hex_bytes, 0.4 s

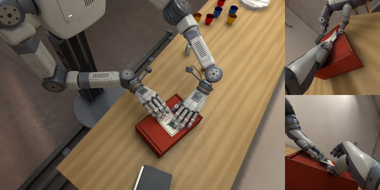R 88 718 343, 60 53 -59, 26 -83 -49, 38, tips 16 20 123, 21 73 126, 4 72 125, -13 75 122, -28 73 110. L 194 793 361, -14 96 -23, 64 26 72, 33, tips 56 -104 74, 27 -146 93, 5 -157 97, -17 -147 95, -39 -121 88. Base. Camera 823, 0 86 51, 100 0 0

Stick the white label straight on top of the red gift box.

80C7B273C80080080070E7F67E880180080080080080080080180D7FA7FC80F806800800800800800800D028008008008008148117EF8188227F37F27F38017FD7F0800800800
